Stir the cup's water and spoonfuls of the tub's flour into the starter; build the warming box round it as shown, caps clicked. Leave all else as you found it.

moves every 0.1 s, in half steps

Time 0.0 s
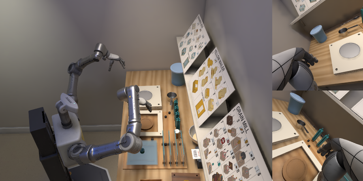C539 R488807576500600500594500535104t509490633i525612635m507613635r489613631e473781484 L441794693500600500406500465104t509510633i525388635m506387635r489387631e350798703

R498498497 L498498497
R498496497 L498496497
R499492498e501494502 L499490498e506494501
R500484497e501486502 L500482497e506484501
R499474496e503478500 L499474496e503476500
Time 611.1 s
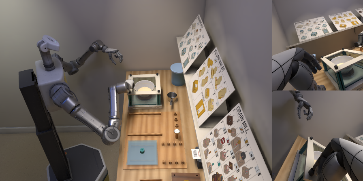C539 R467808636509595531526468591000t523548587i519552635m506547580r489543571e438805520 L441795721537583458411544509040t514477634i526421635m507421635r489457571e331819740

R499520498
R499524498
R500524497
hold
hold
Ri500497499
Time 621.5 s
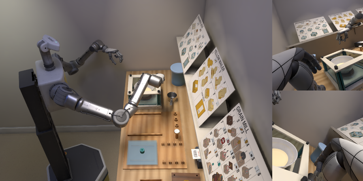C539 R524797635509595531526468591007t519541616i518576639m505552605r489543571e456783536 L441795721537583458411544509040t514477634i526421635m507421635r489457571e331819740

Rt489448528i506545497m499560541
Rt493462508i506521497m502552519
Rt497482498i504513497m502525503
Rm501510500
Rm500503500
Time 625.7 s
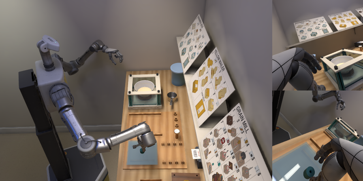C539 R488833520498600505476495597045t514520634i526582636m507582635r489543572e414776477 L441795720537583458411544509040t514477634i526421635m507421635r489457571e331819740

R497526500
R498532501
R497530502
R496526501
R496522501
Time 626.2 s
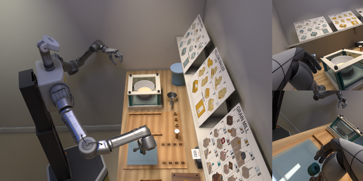C539 R488841520498600505476495597045t514520634i526582636m507582635r489543572e414780479 L441795720537583458411544509040t514477634i526421635m507421635r489457571e331819740

hold
R498500501
hold
Rt501504500i500496500m500497501
Rt501505500i500494500m500496501
Rt501505500i500494500m500495500
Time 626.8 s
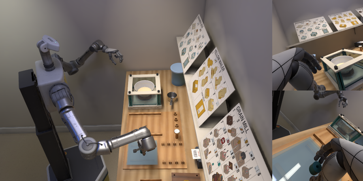C539 R488843520498600505476495597040t514522634i526578636m507579636r489543572e414781479 L441795720537583458411544509040t514477634i526421635m507421635r489457571e331819740

Rt501504500i500494500m500494500
Rt501504500i500494500m500494500
Rt501504500i500494500m500495500
Rt501504500i500494500m500494500
Rt501504500i500494500m500494500
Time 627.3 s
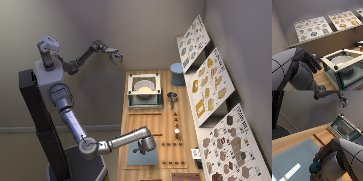C539 R488843520498600505476495597026t515528634i526570636m506571636r489543572e414781479 L441795720537583458411544509040t514477634i526421635m507421635r489457571e331819740

Rt501504500i500499500m500495500
Rt500499500
Rt501507498i499494498m500497498r500500499
Rt501513497i499490497m500494497r500500497
Rt501513497
R497498500t501512497r500500497
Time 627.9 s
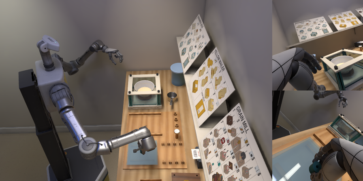C539 R488843520498600505476495597022t515529634i526568636m507567635r489543569e414781479 L441795720537583458411544509040t514477634i526421635m507421635r489457571e331819740

Rt501512497r500500497
Rt501512497r500500497
Rt501512497r500500497
Rt501512497r500501497
Rt501512497r500501497
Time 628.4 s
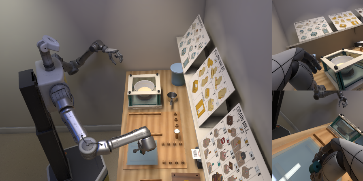C539 R488843520498600505476495597022t515530634i526568636m507567635r489544565e414781479 L441795720537583458411544509040t514477634i526421635m507421635r489457571e331819740

R497488500t501512497r500501497
R497472500t501512497r500501497
R498454507t501513497
R499438518t501515496i498491497m500493497r500501499
R498432537t501517495i498490497r500502499
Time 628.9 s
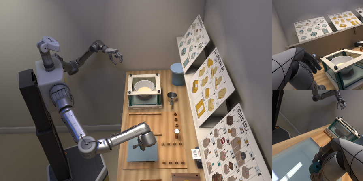C539 R488833522499600505476495597022t515529634i526568636m507567635r489545561e414777478 L441795720537583458411544509040t514477634i526421635m507421635r489457571e331819740

R498428560t501517495m500492497
R500432578t502517495e527482512
R503440589t501517495e532488518
R504450596t501517495
R502456600t502517495
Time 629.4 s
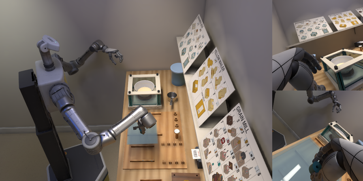C539 R489819542498600504476496597021t515530634i526568636m507567635r489547560e421773481 L441795720537583458411544509040t514477634i526421635m507421635r489457571e331819740

R502460600t502517495
R503462602t502517495
R501466603t502517495
R501468603502498499500t502517495
R501470603t502517495
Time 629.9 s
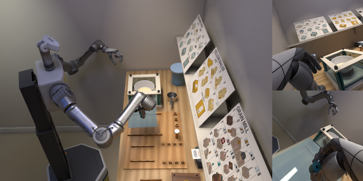C539 R491810570498600504476496597021t515530634i526568636m507567635r489547560e433776493 L441795720537583458411544509040t514477634i526421635m507421635r489457571e331819740

R501470606t502517495
R501472603t502517495
R501474603t502517495
R501476603t502517495
R503476604t502517495
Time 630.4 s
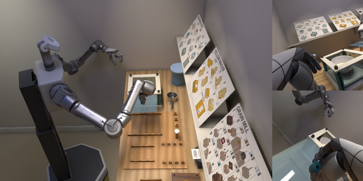C539 R492803602498600504475495597021t515530634i526568636m507567635r489547560e447779511 L441795720537583458411544509040t514477634i526421635m507421635r489457571e331819740

R503476604t502517495
R501478603t502517495
R501482603t502517495
R504484603t502517495
R503484604
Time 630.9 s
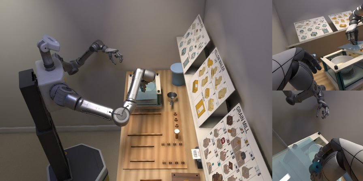C539 R494798631498600504475495597021t515530634i526568636m507567635r489547560e457778534 L441795720537583458411544509040t514477634i526421635m507421635r489457571e331819740

R503488604
R503494602
R503502602
R502512590
R502524572e500498566
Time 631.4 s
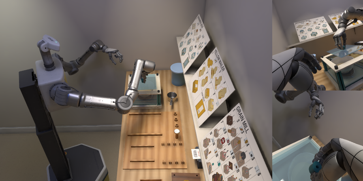C539 R495800658498600504475495597021t515530634i526568636m507567635r489547560e461776559 L441796721537583458411544509040t514477634i526421635m507421635r489457571e331819740

R502530549
R501526527
R499518511502498499500
hold
R500498497502500499500
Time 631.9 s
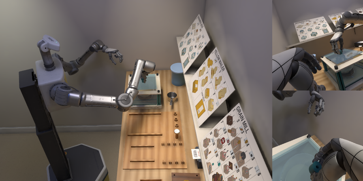C539 R495805664498600505474495597021t515530634i526568636m507567635r489547560e461777566 L441795721537583458411544509040t514477634i526421635m507421635r489457571e331819740

hold
hold
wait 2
R498498494
R497498492
R498496494
